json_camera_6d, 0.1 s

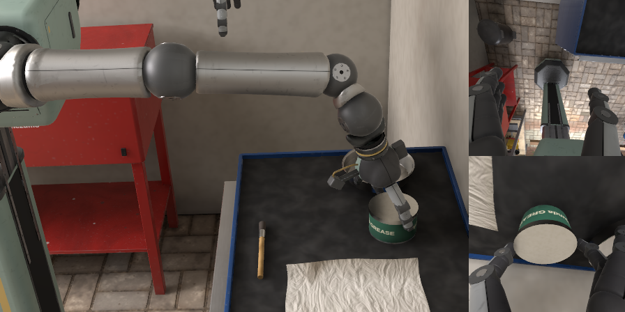R 301 94 1469, 36 72 60, -32 -51 80, 90, tips 0 -57 145, 23 98 133, 0 51 147, -23 99 133. L -20 -311 1701, 8 84 54, -6 55 -84, 126, tips 0 76 145, 23 -74 147, 0 -74 147, -23 -74 147. Camera 953, -8 -84 -54
{"right": {"position": [0.301, 0.094, 1.469], "rotation": [-0.877, 0.478, -0.043, -0.317, -0.509, 0.801], "gripper": 0.090, "thumb": [0.000, -0.057, 0.145], "index": [0.023, 0.098, 0.133], "middle": [0.000, 0.051, 0.147], "ring": [-0.023, 0.099, 0.133]}, "left": {"position": [-0.020, -0.311, 1.701], "rotation": [0.995, -0.035, -0.090, -0.056, 0.546, -0.836], "gripper": 0.126, "thumb": [0.000, 0.076, 0.145], "index": [0.023, -0.074, 0.147], "middle": [0.000, -0.074, 0.147], "ring": [-0.023, -0.074, 0.147]}}

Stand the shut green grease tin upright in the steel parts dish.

{"right": {"position": [0.301, 0.094, 1.469], "rotation": [-0.877, 0.478, -0.043, -0.316, -0.509, 0.800], "gripper": 0.075, "thumb": [0.000, -0.044, 0.145], "index": [0.023, 0.092, 0.138], "middle": [0.000, 0.032, 0.146], "ring": [-0.023, 0.093, 0.138]}, "left": {"position": [-0.021, -0.311, 1.701], "rotation": [0.995, -0.036, -0.090, -0.056, 0.546, -0.836], "gripper": 0.126, "thumb": [0.000, 0.076, 0.145], "index": [0.023, -0.074, 0.147], "middle": [0.000, -0.074, 0.147], "ring": [-0.023, -0.074, 0.147]}}
